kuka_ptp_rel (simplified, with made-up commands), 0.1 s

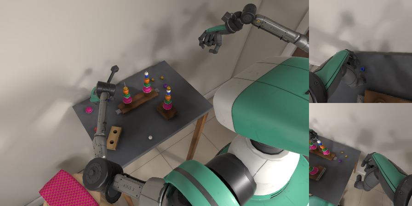R joints 92 79 -65 109 -85 69 -140, 515 -274 208, -12 41 -90, 99 0 -14, 17, tips 17 24 106, 17 69 108, 7 44 74, -10 40 66, -21 39 60. L joints 72 32 -60 75 41 -69 74, 693 166 19, 5 -33 -94, -86 -49 12, 13, tips 17 -27 106, 18 -67 108, 7 -43 75, -10 -40 66, -21 -39 59. Torso joints 190. Base. Camera 39 348 841, 48 -34 -81, -59 -81 -1

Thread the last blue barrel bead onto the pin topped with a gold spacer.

R: GRIP(17.1)
L: PTP_REL {A1 -0.32, A2 -0.33, A3 -0.12, A4 -0.43, A5 -0.35, A6 0.47, A7 0.12}
L: GRIP(8.3)
L: SET_thumb({thumb_x 0.0, thumb_y -2.5, thumb_z 0.0})
L: SET_index({index_x 0.0, index_y 2.5, index_z 0.0})
